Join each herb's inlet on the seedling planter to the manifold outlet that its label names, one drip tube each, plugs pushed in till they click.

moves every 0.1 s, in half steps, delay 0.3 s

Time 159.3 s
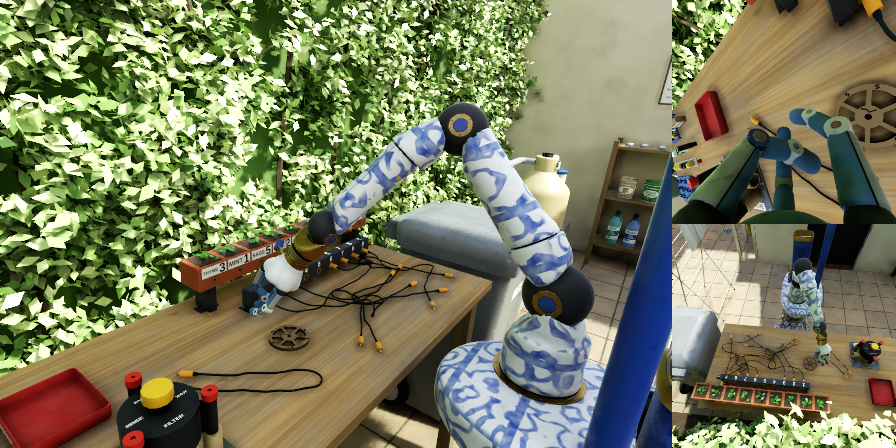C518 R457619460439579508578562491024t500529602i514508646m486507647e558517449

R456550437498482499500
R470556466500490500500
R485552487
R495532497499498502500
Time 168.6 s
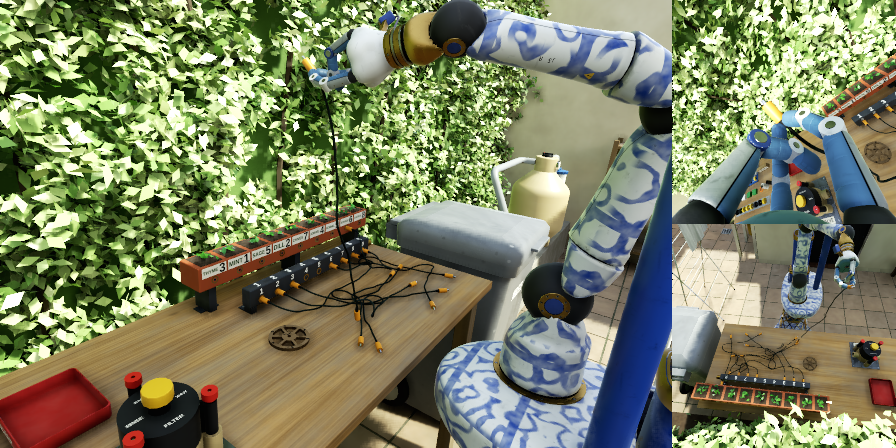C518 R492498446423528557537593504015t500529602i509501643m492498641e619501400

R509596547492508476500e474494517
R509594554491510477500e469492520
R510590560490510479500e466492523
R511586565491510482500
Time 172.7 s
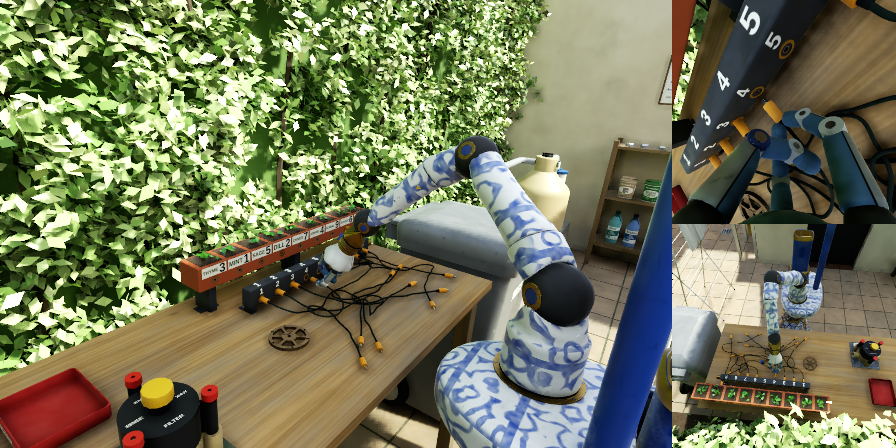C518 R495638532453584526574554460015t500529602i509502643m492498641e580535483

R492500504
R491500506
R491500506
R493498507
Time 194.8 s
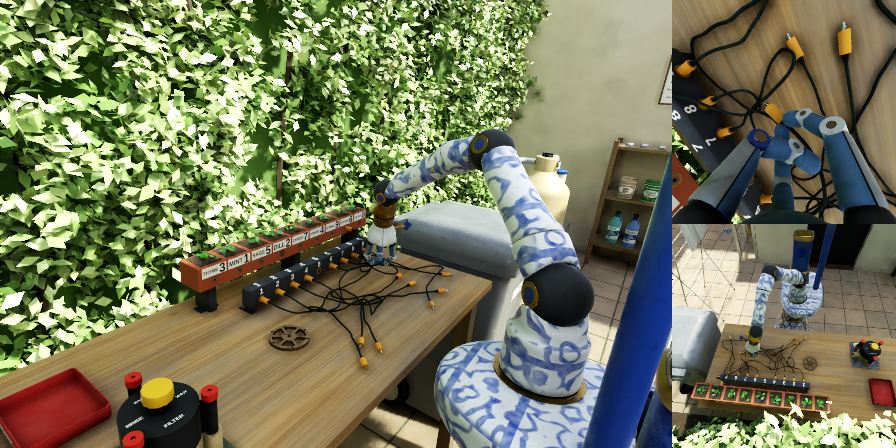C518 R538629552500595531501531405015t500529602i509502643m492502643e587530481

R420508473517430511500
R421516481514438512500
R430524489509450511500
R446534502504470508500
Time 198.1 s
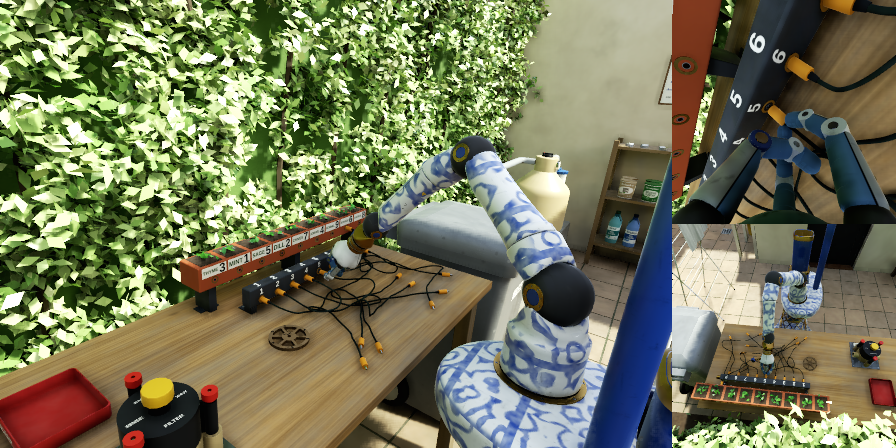C518 R501637547451576541559564451017t500529602i509506644m492506644e577534481

R476494515i487492492m513492492
R474496517
R472494520503498502500
R471494522
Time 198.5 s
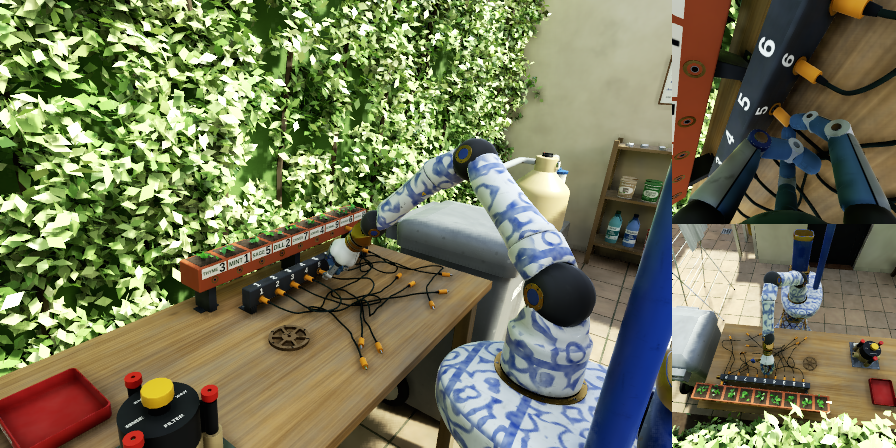C518 R499636548451576541558564451023t500529602i509512644m492512644e578536483

R472496520
R472496520
hold
hold
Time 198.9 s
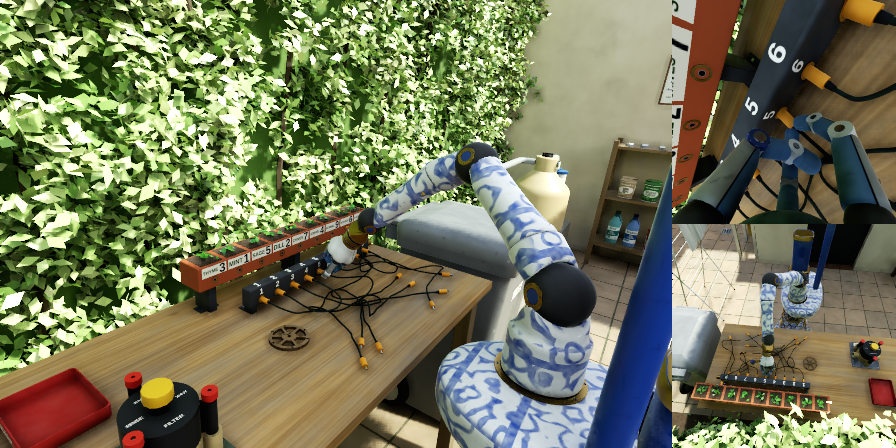C518 R498635549451577541559564451028t500529602i510517644m492517644e580538485

R477502513
R489508505
R501514496
R509516489
R515514488
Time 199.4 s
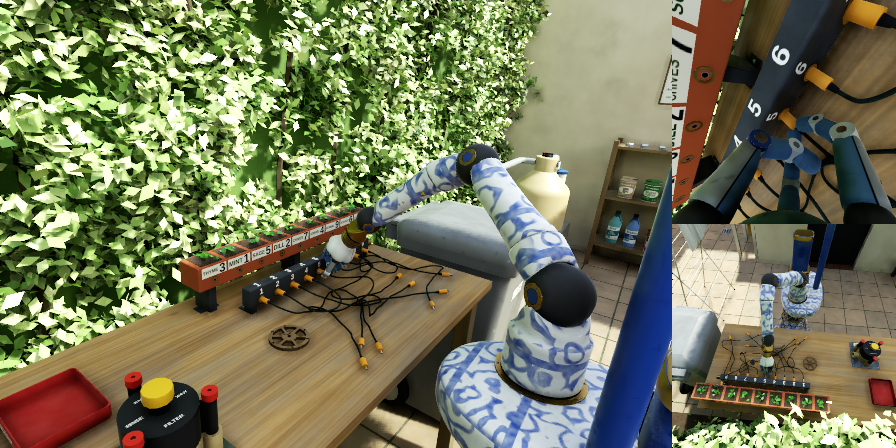C518 R497635550451577541559564451032t500529602i510519644m492519644e581539486

R510508492i486496493m512496493
R505502496i486502494m512502495
Rm511503495
hold
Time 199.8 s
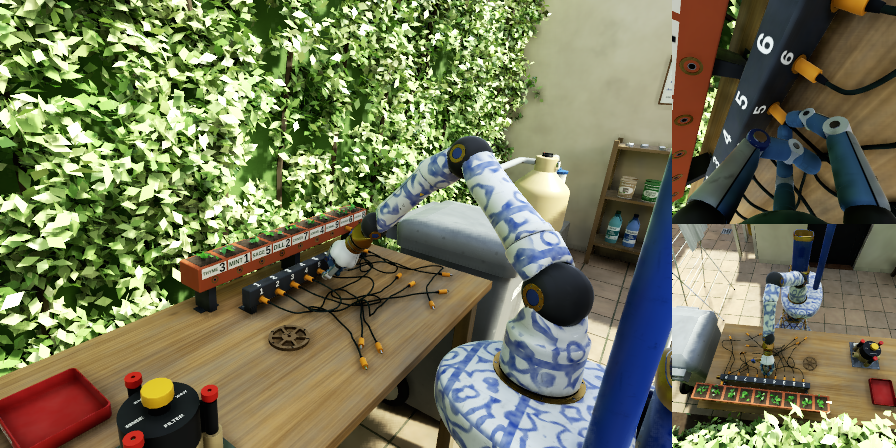C518 R500637547450576542559566452016t500529602i510504643m493504643e574534480

Ri504503499m494504501
Ri512506498m487507500
Rm488507498
Ri511506500m489506501
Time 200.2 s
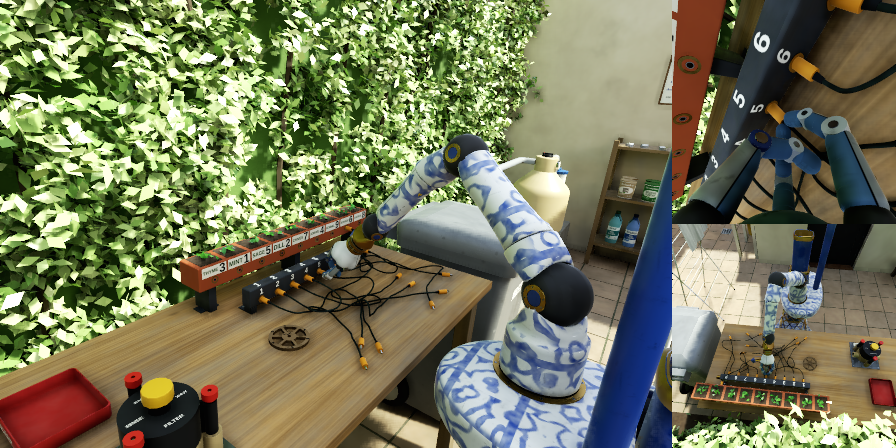C518 R500637547449575542558566452015t500529602i510503643m493503643e572533479

Ri500501504m499501503
Ri494499504m504498504
Ri492498503m506497503
Ri494498502m505498501
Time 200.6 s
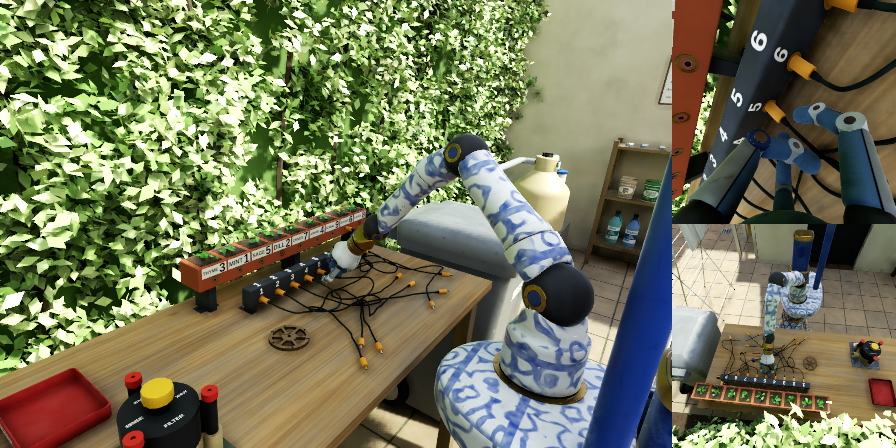C518 R500638547449575542558566452033t500529602i521509641m480510643e572533479

hold
hold
hold
R512466489500504500500
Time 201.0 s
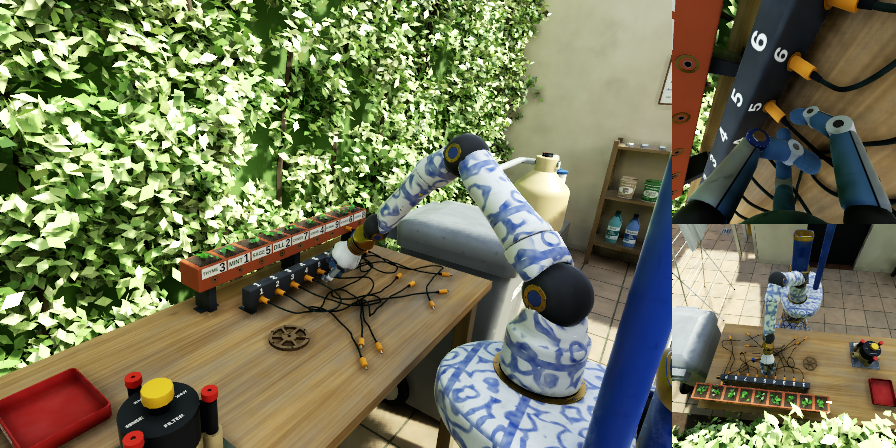C518 R500638547449575542558566452025t500529602i515508646m485508646e572533479

R526430479498512499500
R541414472498528499500
R550414476498546499500
R557418483498558499500
R576434498497566498500
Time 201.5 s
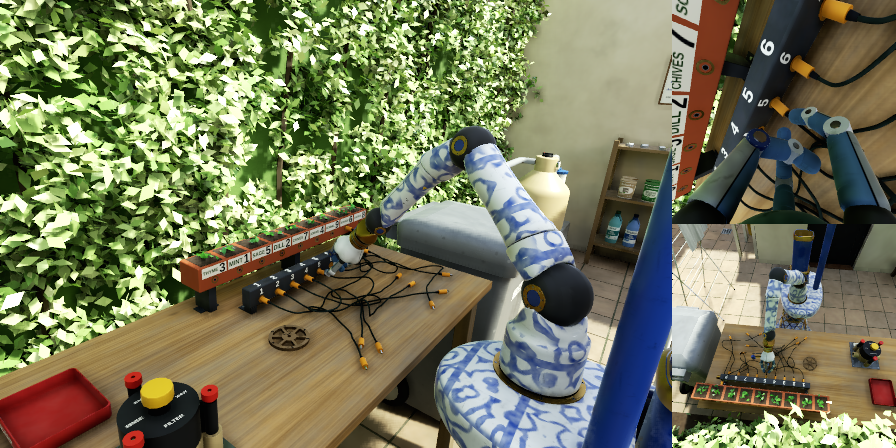C518 R503630545451576544556566450024t500529602i514507646m486508646e576527475

R588460513497570498500
R591482522497572498500
R592498528498572496500
R594514529498572496500
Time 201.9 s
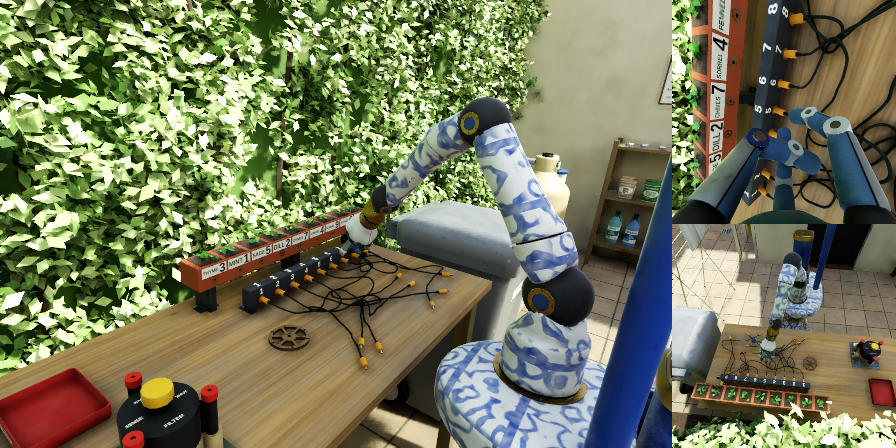C518 R517613542472576559531565431024t500529602i514507646m486508646e571513455

R588538527497570498500
R576558527497566498500
R553574521498556499500
R530582516500542500500
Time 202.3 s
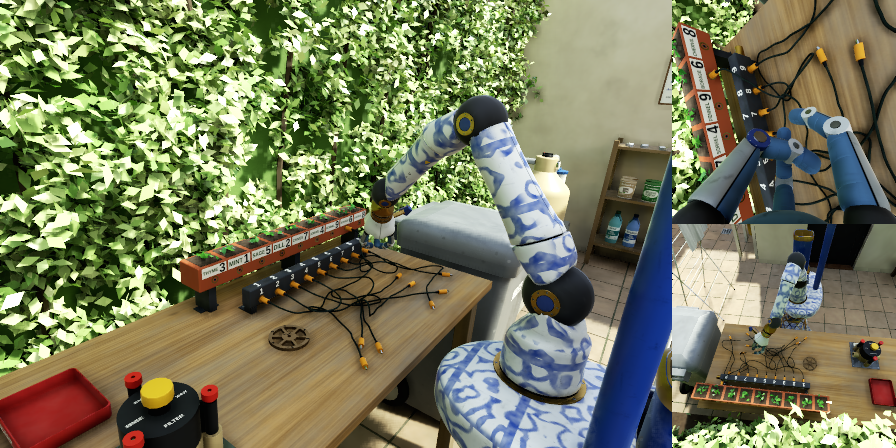C518 R539612548506578563491563423024t500529602i514507646m486508646e567513453

R515574510500524500500
R506560506500510500500
R503532502
hold
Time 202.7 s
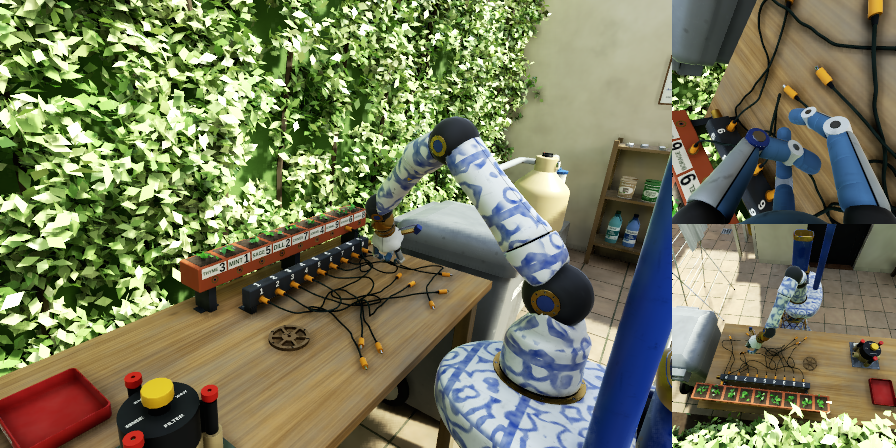C518 R551627553531579553460562432024t500529602i514507646m486508646e558525462

hold
R500500500
hold
hold
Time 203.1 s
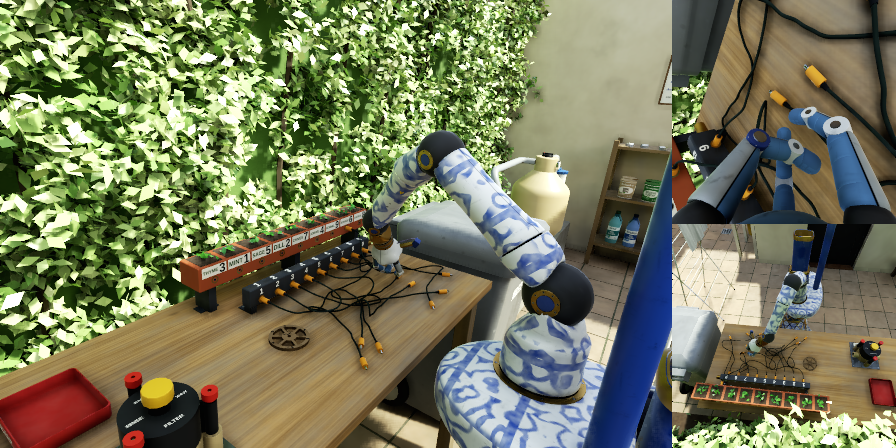C518 R552635553533579552457562434024t500529602i514507646m486508646e555531465

hold
hold
R511510512500498500500
R522522522500494500500
R522530524499494502500
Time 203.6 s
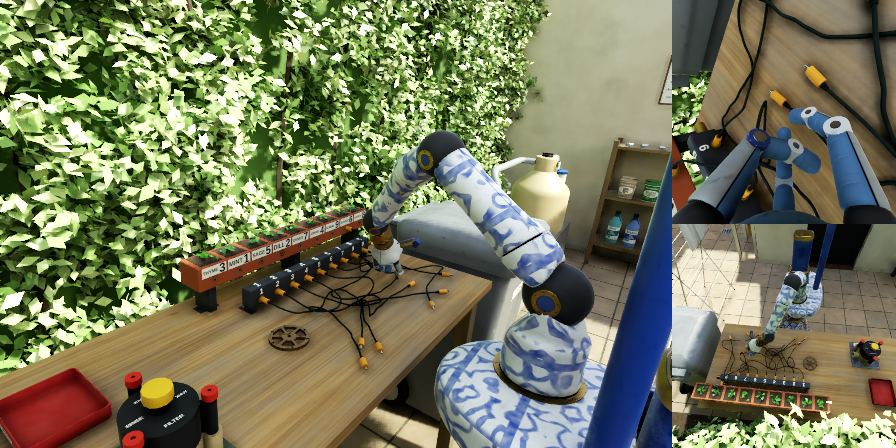C518 R552635553533579552458562434024t500529602i514507646m486508646e555531466

R518530519499496502500
R513528513
R506522509
R502512504
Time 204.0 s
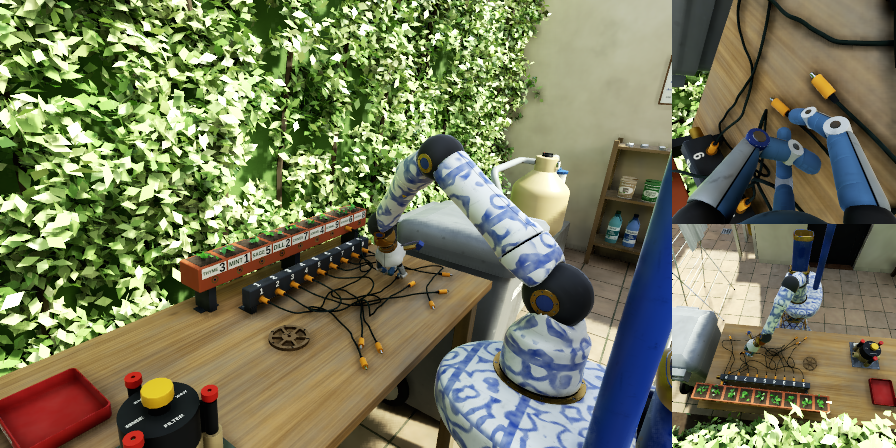C518 R556639557531579553459561432024t500529602i514507646m486508646e556534469

Ri500502501m500501502
Ri501505502m499503503
Ri501508503m499505504
Ri502510503m497508504
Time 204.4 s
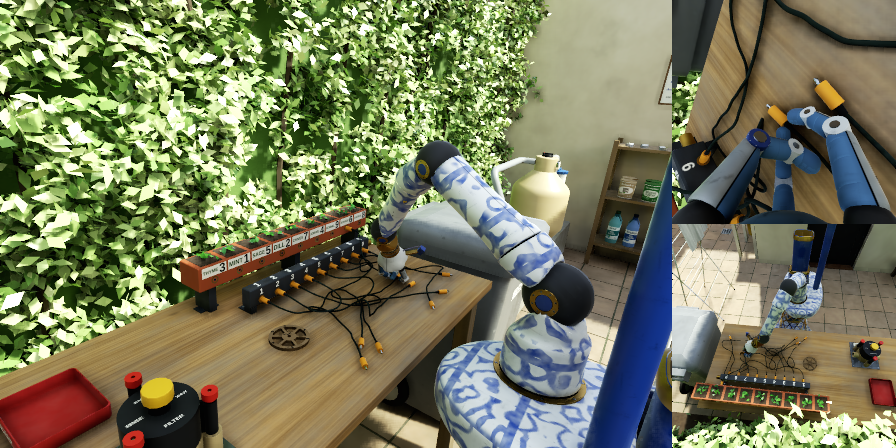C518 R557644559531579553460561432022t500529602i513505646m487506645e556537471

R502504501i502512503m496510504
Ri503513503m494511504
R500506500
hold
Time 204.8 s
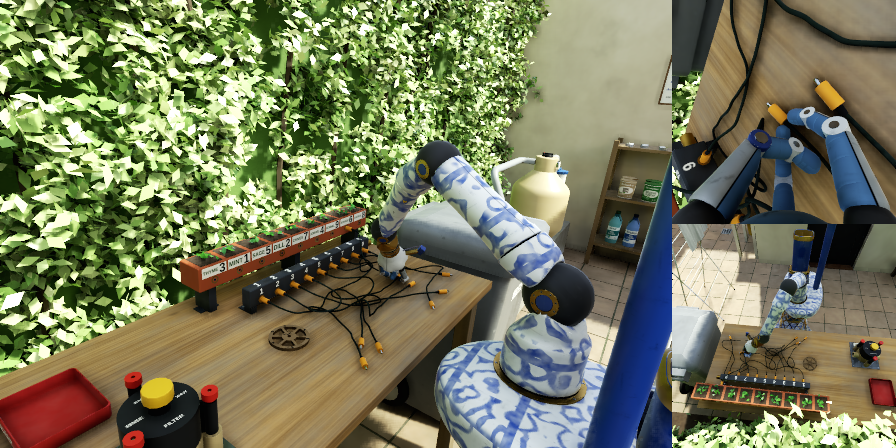C518 R557643560531579553460561432021t500529602i513506646m488506647e556536471

hold
Ri490492496m510493495
Ri482487487m517489488
hold
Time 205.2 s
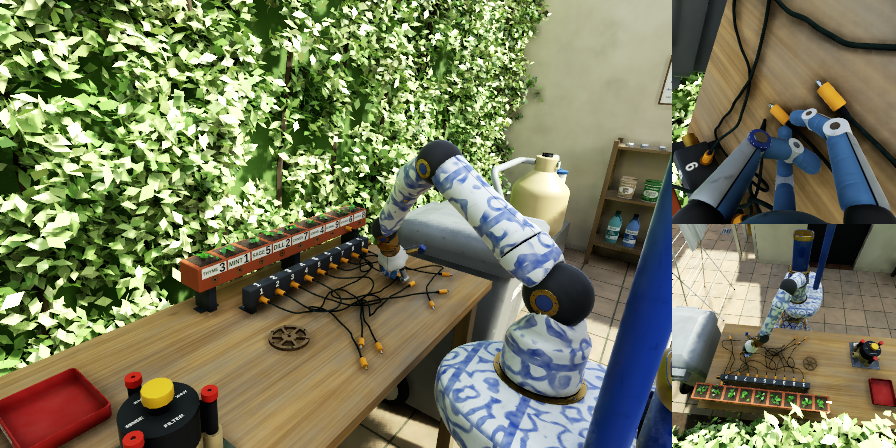C518 R558643560531579553460561432023t500529602i512509647m488508648e556536471

Ri487495491m513495491
Ri489500494m512500493
Rm512501494
hold
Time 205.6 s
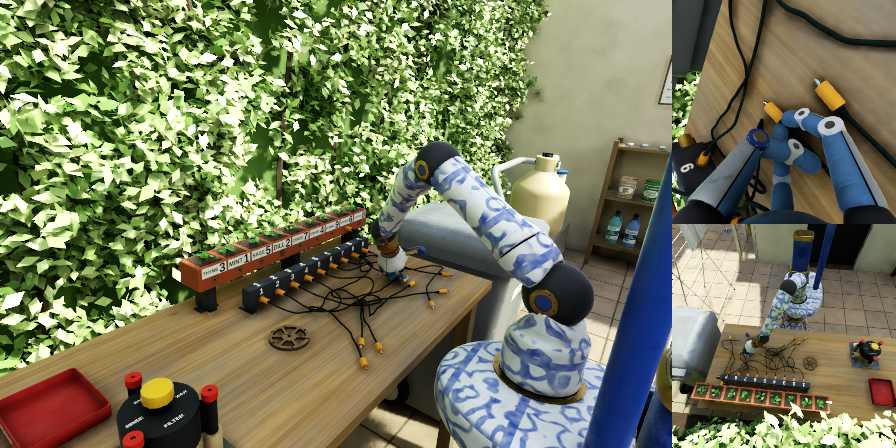C518 R557644560531579553460561432015t500529602i508500643m491500643e556537471

hold
hold
R494464498500496500500
R483430496500488500500
R456426490498470499500
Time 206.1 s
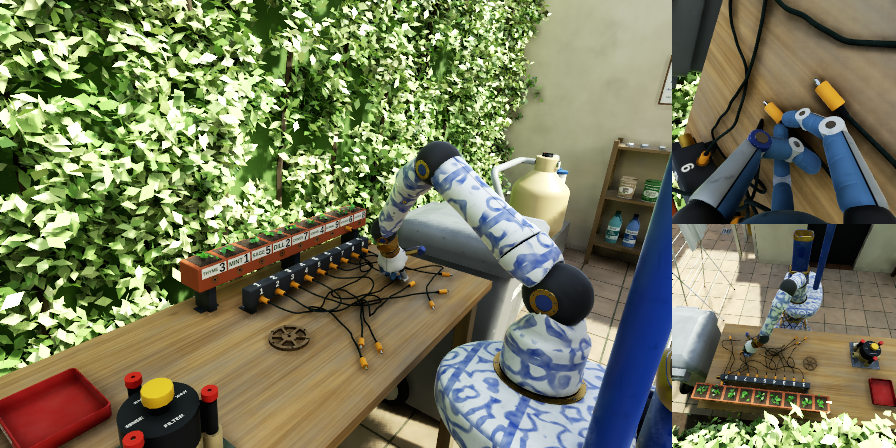C518 R557644560531579553460561432015t500529602i508501643m491501643e556537471

R428438485497454501500
R415454484497442501500
R410466483497434501500
R410476483497432501500
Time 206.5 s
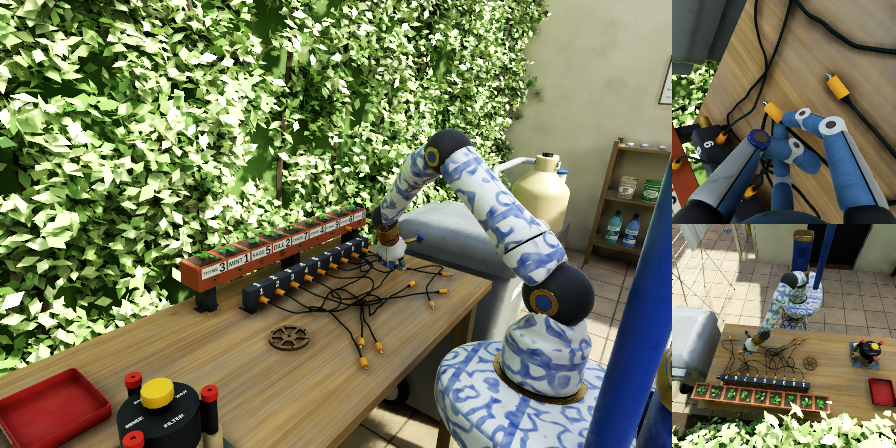C518 R552632559524579556468561427015t500529602i509501643m491501643e560529467

R410482483496430502500
R409482485496428502500
R409482489497428501500
R405484491497430501500
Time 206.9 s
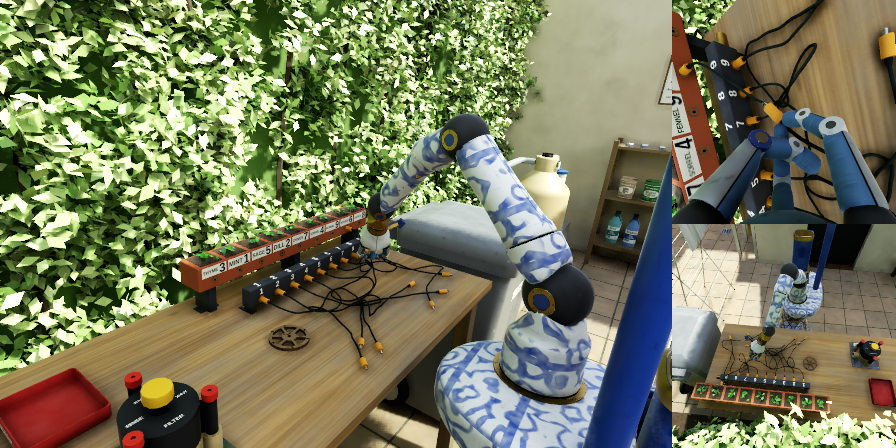C518 R532624555497581559506559420015t500529602i509501643m491501643e567522464

R403488497497434501500
R410492509499446502500
R417500519498458503500
R434510526498476503500
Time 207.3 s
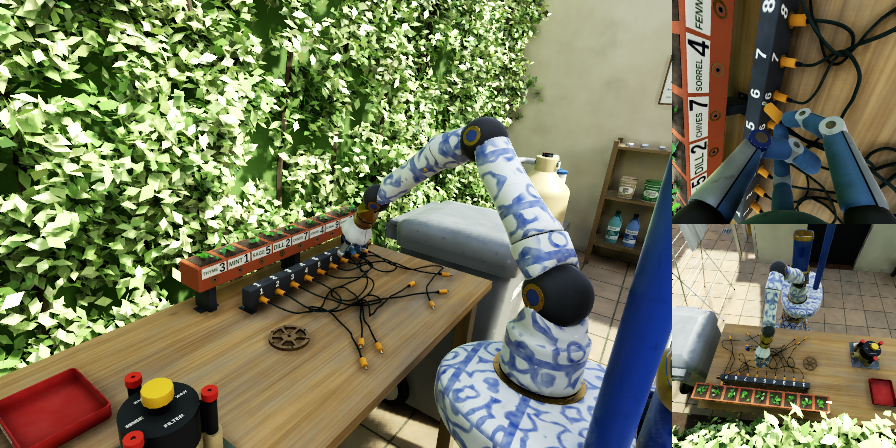C518 R510621551469582547548557433015t500529602i509501643m491501643e580525475

R454516529499490502500
R474512517
hold
R500500500
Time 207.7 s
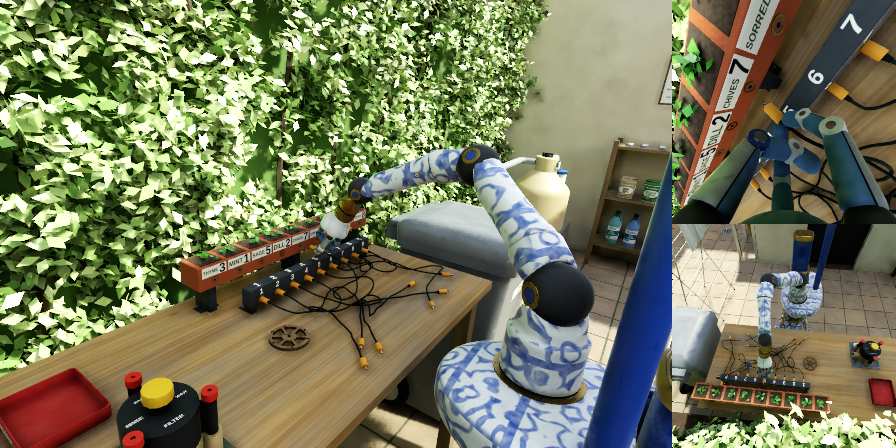C518 R492621554456583534566556450015t500529602i509501643m491501643e582541487

hold
hold
hold
R499500504
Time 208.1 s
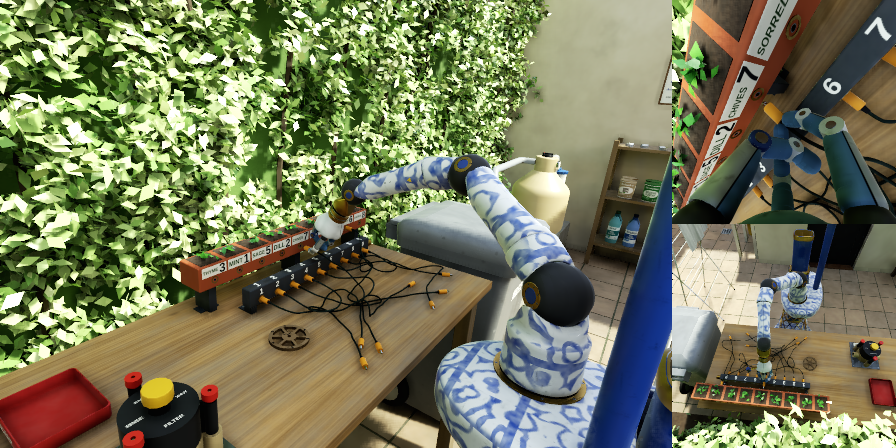C518 R489622556455583533567556451015t500529602i508501643m491501643e579546489

R499500509502502501500
R494500508
R493498507500500500500
R492500509
R489500509
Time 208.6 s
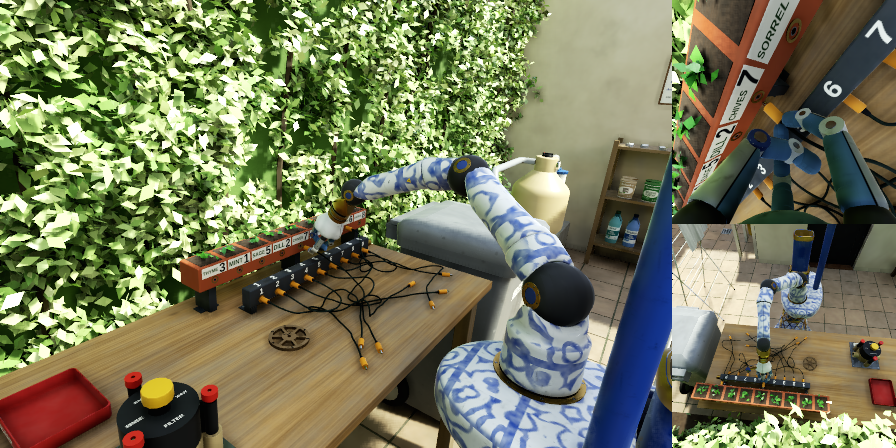C518 R488622557455583534567556451015t500529602i508501643m491501643e579546489

R490498508
R491496506
hold
hold
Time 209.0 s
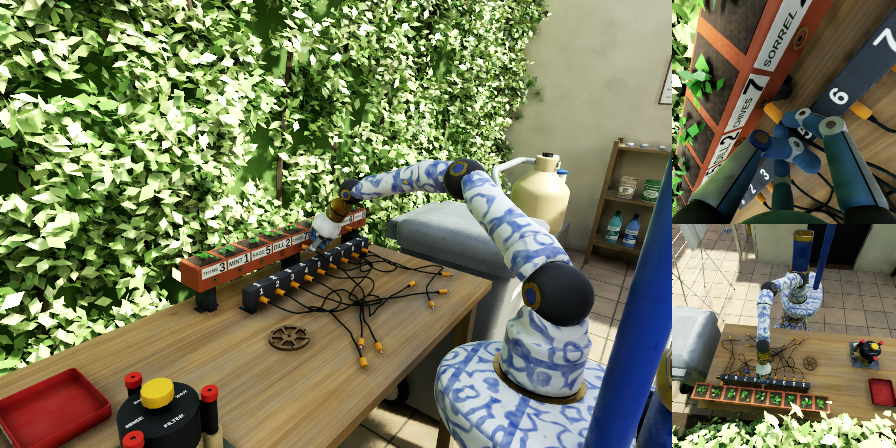C518 R487623559455583534567556451015t500529602i509502643m491501643e577549490

hold
hold
hold
R492496504509500511500
R487494506515500520500
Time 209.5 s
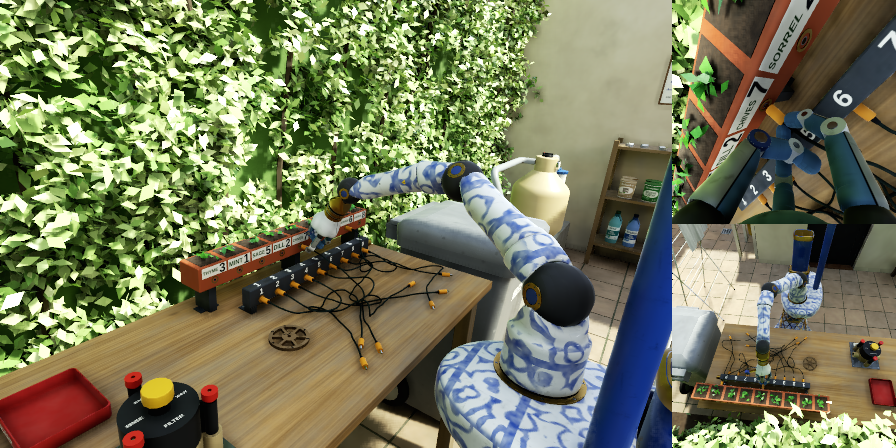C518 R486622559455583534567556451016t500529602i509504643m491504644e576550490

R486492507512500515500
R481496511i488493493m512493493
R479496513
R477494513i488491493m512491493
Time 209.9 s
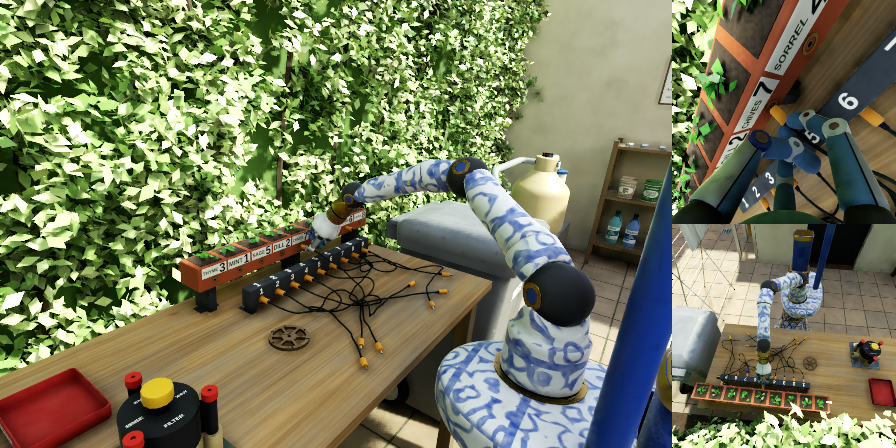C518 R485621560449577539562564455018t500529602i509507644m492507644e578547489

R474496517
R472498517
R469498520
R472498520
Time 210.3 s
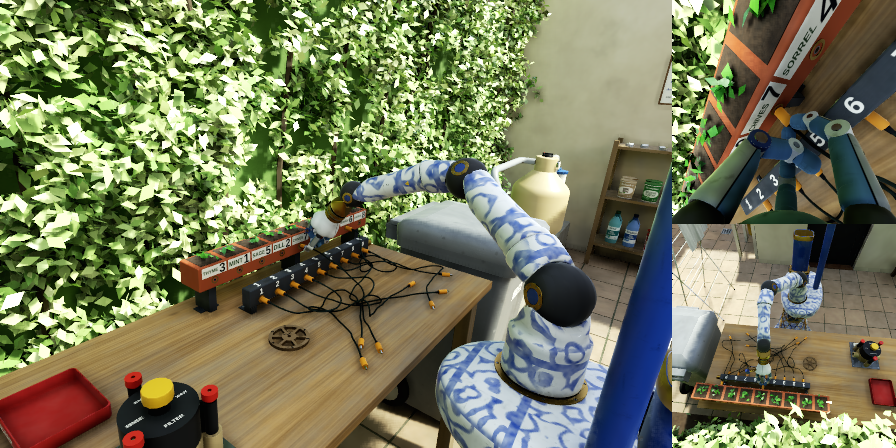C518 R484620561449576539562564455023t500529602i509512645m492512645e577548489

R473496518
R474498517
hold
R478502514
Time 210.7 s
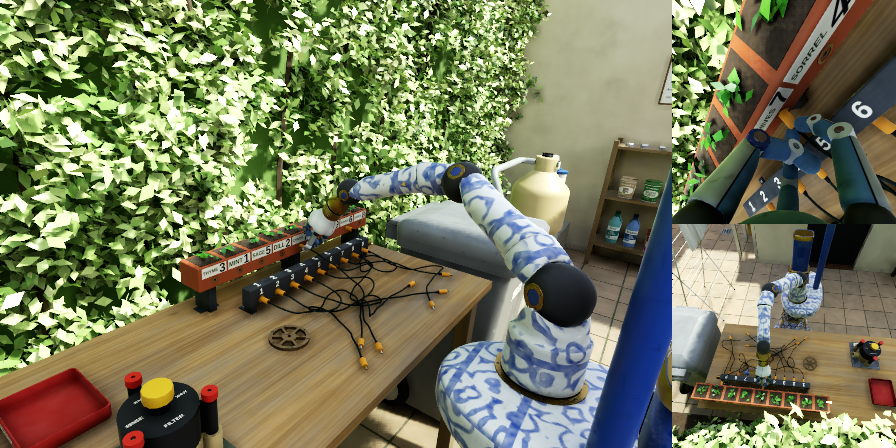C518 R482619562449577539562564454030t500529602i508519645m491518645e575550490

R489508505
R503514495
R512516489
R515512488
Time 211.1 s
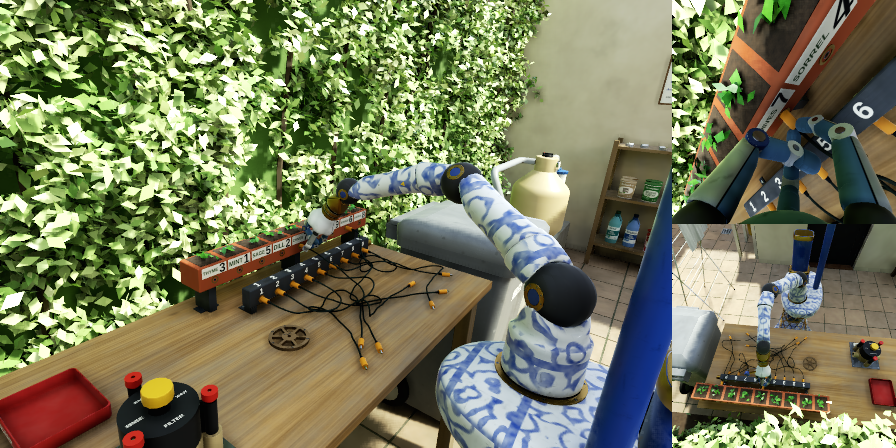C518 R482619562449577539562564454031t500529602i508519645m491519645e575551490

R510506492i488495493m512495494
R505500496i488500494m511501495
hold
Rm510502496
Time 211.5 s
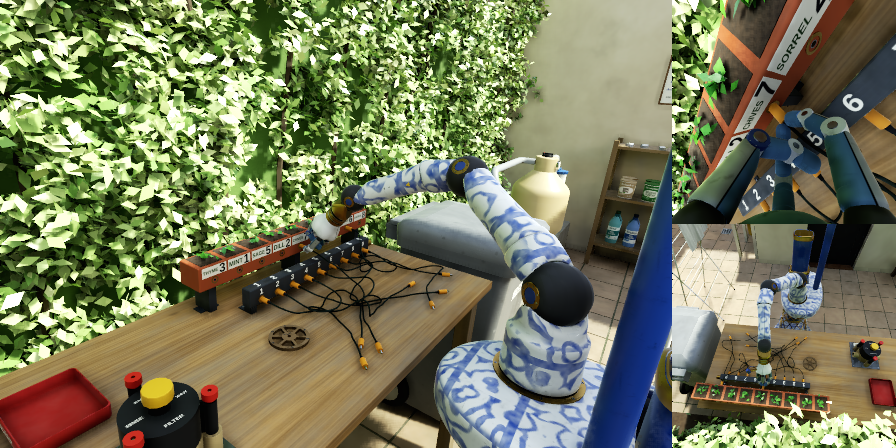C518 R484622560448576540561565455015t500529602i509503644m492503644e578547489

R504500498i504503499m494504499
Ri511506498m489506498
Ri512506498m489506498
Ri511506500m491505500
Ri501501503m499501503
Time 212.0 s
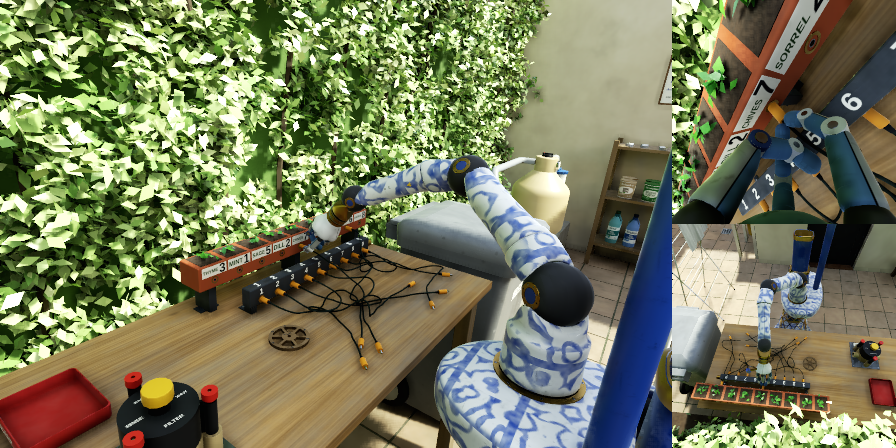C518 R485622559448575540561566456017t500529602i510504643m491504643e579546489

Ri495499504m503500504
Ri493498503m505499503
Ri494498502m504499502
hold
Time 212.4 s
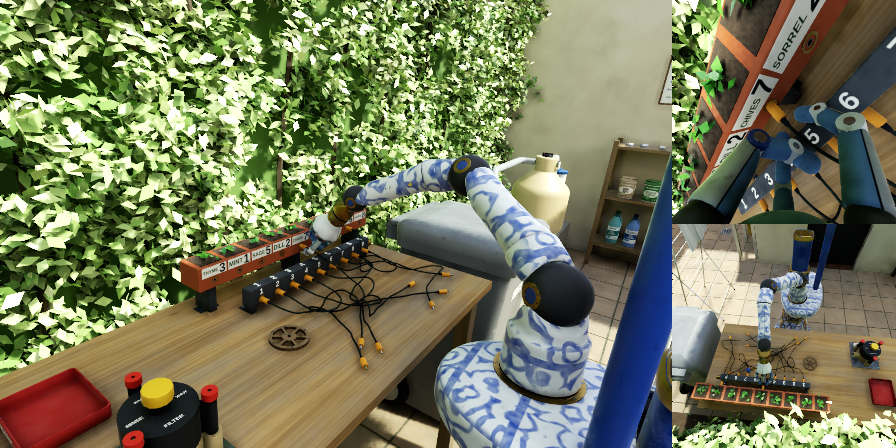C518 R485622559448575540561566456032t500529602i520510644m482509644e579546489

hold
hold
R520488485
R540476469
